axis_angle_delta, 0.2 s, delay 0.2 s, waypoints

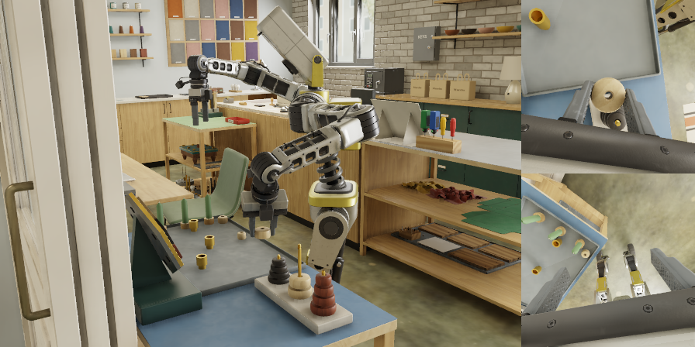R 465 -23 1183, 0 0 -100, 0 -100 0, 110. L 124 555 967, 15 -40 -91, -94 -34 -1, 42. Base. Camera -126 1788 1417, 19 -95 -23, -98 -19 -3

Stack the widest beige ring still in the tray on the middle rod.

right position: 0.0 0.0 0.0
left position: -6.4 6.2 3.8; rotation: 0.00 0.05 1.00 1.5; gripper: 3.6
base: 0.0 0.0 0.0
